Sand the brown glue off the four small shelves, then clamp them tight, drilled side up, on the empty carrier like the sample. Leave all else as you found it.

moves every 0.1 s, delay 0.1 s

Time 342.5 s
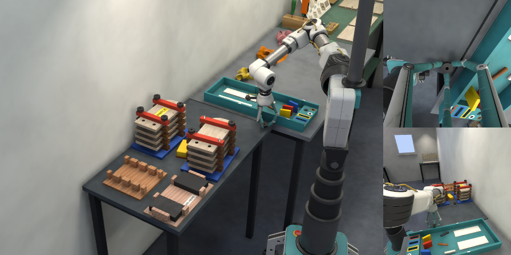C535 R592855770508599512558486581027t500480698i517510699m483510699e648749815

R499499495
Rt500506498i491494497m509495497
R499497497t500502499i497498499m503498499
R500494498t500499500i501500500m499500500
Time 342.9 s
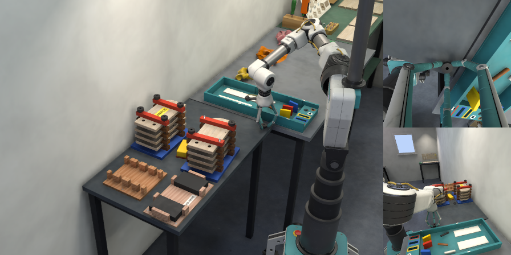C535 R592855769508599512557486581028t500479698i517510699m482510699e647748815

R500489499498500502500t500499500i501501500m499501500
R501484500495500504500t500498500i501501500m499501500
R503482501492500506500t500498500i502501500m498501500
R503483502491500506500t500498500i502501500m498501500
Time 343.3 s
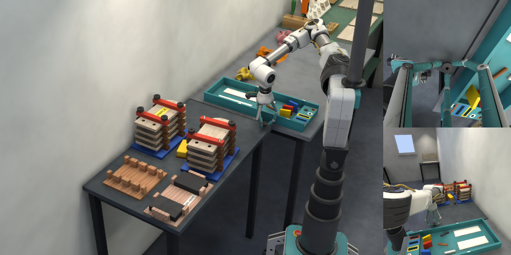C535 R592851769504600507558492581032t500477698i519511699m480511699e655749815

R502488502493500505500i504502500m498502500
Rt500498501i503502500m498502500
hold
Rt500498501i501501500m498501501
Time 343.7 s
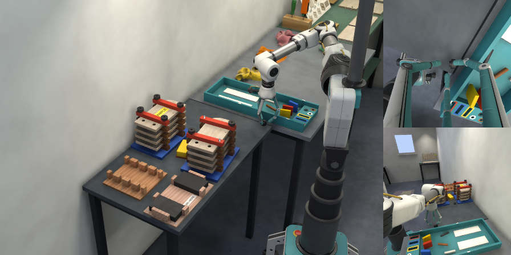C535 R592848769500600500558500582039t500474699i523513699m478513699e663751815

hold
hold
hold
R493499505502500499500
R483499512504500497500
